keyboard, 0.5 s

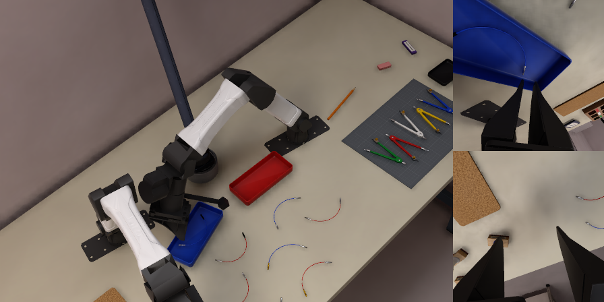R -213 1347 606, 2 100 4, 87 -4 49, 75. L -213 1419 852, -24 92 -29, -6 -31 -95, 14. Camera 1469, -5 78 62, 100 7 0

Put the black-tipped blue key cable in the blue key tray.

L> d13 r46 w12
